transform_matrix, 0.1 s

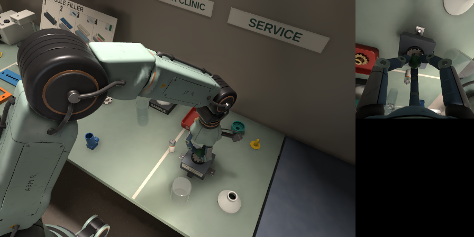R 446 -167 904, 0 0 -100, -99 14 0, 23, tips 0 -19 146, 17 10 146, -17 9 146. Base. Camera 40 -324 1526, 56 36 -75, 61 -79 8
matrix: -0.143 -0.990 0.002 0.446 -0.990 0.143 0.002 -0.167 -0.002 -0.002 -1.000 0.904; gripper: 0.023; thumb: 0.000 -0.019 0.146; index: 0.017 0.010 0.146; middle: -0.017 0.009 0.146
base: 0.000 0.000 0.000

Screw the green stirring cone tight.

matrix: -0.183 -0.983 0.002 0.446 -0.983 0.183 0.002 -0.167 -0.002 -0.002 -1.000 0.905; gripper: 0.024; thumb: 0.000 -0.021 0.146; index: 0.019 0.010 0.146; middle: -0.019 0.009 0.146
